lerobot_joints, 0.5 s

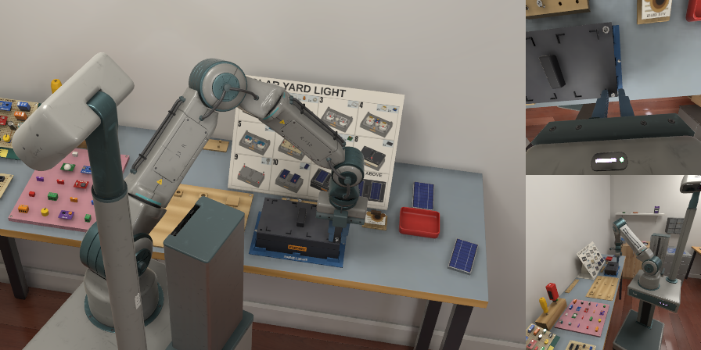R joints 97 47 -41 101 40 48 -85, -248 -423 74, 0 0 -100, -95 -31 0, 18. Torso joints 550. Base. Camera -643 791 1453, 32 -65 -69, -88 -47 3
{"j1.pos": 97.2, "j2.pos": 47.1, "j3.pos": -40.5, "j4.pos": 100.7, "j5.pos": 40.0, "j6.pos": 47.9, "j7.pos": -84.7, "grip.pos": 16, "t1.pos": 550.1, "forward.pos": 0.0, "left.pos": 0.0, "turn_left.pos": 0.0}

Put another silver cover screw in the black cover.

{"j1.pos": 91.1, "j2.pos": 46.2, "j3.pos": -42.7, "j4.pos": 99.7, "j5.pos": 39.4, "j6.pos": 50.5, "j7.pos": -79.3, "grip.pos": 19, "t1.pos": 550.7, "forward.pos": 0.0, "left.pos": 0.0, "turn_left.pos": 0.0}
